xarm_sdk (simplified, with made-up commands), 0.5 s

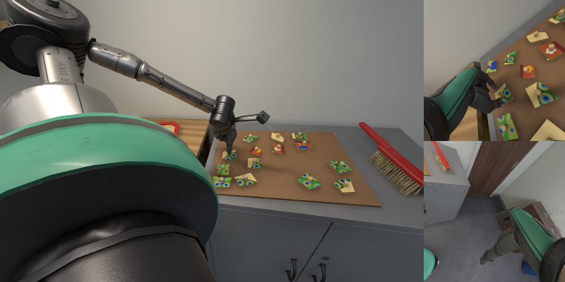R 320 -300 1205, 0 0 -100, 100 0 0, 96, tips 15 -12 123, 21 106 124, 4 106 125, -13 107 122, -28 104 102. L 355 488 955, 0 1 -100, -58 -82 -1, 15, tips 15 -26 124, 15 -68 125, 6 -43 74, -10 -40 66, -21 -39 59. Base. Head 60 35. Camera 80 76 1357, 36 71 -60, 86 -50 -7
right.set_servo_cartesian([319.7, -300.5, 1204.6, -179.7, 0.2, 90.0])
right.set_gripper_position(850)
right.move_thumb(15.0, -12.1, 123.1)
right.move_index(21.1, 105.7, 124.2)
right.move_middle(4.0, 106.3, 125.3)
right.move_ring(-12.5, 106.7, 121.6)
right.move_little(-28.1, 104.4, 102.2)
left.set_servo_cartesian([355.1, 487.5, 954.7, -179.4, 0.6, -35.3])
left.set_gripper_position(134)
left.move_thumb(15.0, -25.7, 124.2)
left.move_index(15.0, -68.2, 125.3)
left.move_middle(6.2, -43.3, 73.8)
left.move_ring(-9.6, -40.2, 65.8)
left.move_little(-21.1, -39.3, 59.2)
base.move(0.0, 0.0, 0.0)
head.move(60.1, 34.7)

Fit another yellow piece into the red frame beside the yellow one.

right.set_servo_cartesian([319.6, -300.4, 1204.6, -179.7, 0.2, 90.0])
right.move_thumb(14.9, -12.0, 123.1)
right.move_index(21.1, 105.6, 124.3)
right.move_ring(-12.6, 106.7, 121.6)
left.set_servo_cartesian([354.8, 489.4, 930.1, -179.5, 0.6, -35.3])
left.set_gripper_position(35)
left.move_thumb(15.1, -32.4, 124.2)
left.move_index(16.1, -58.7, 125.4)
left.move_middle(6.1, -43.5, 74.1)
left.move_ring(-9.6, -40.1, 65.8)
left.move_little(-20.9, -39.3, 59.2)
head.move(60.0, 34.7)
